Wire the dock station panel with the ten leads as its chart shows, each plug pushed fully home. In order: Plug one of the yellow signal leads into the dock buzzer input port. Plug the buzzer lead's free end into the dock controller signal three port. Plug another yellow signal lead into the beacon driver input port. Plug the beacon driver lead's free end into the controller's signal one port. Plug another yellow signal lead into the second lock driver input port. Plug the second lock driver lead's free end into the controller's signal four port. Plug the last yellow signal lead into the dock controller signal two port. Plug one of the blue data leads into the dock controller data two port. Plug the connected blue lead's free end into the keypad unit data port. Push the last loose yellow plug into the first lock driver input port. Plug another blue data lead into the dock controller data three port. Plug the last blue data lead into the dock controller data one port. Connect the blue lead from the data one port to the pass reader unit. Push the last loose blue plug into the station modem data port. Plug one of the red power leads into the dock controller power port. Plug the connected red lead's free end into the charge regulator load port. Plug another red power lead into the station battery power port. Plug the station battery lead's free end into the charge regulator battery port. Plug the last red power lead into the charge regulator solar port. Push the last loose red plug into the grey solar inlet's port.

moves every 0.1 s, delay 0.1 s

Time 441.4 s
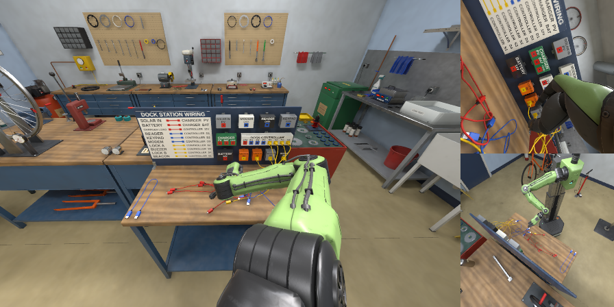C535 R511633388547577543487458590016t515525624i515569625m506544574r490540566e562580338 E440536

R490493502514519538500
R492493502514520538500
R493493501514520538500
R496493501514520538500
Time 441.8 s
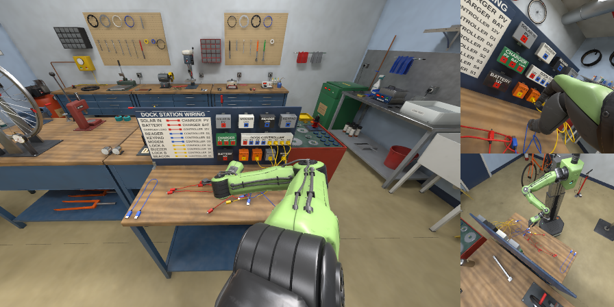C535 R506631389512585550540449576016t515525624i515569625m506544574r490540566e561584337 E440536

R497493501515520537500
R500493500515521537500
R501493499514521535500
R502495498511517528500
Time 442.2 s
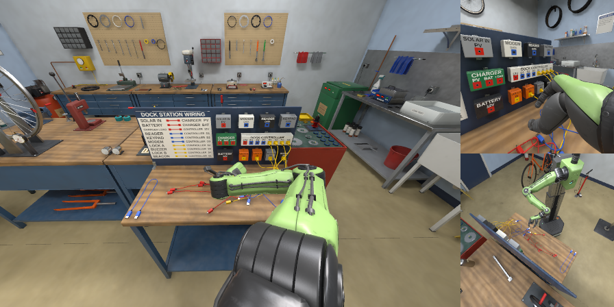C535 R504627390486571569584472547016t515525624i515569625m506544574r490540566e561588335 E440536

R502497499508512519500
R501499500504506510500
hold
hold
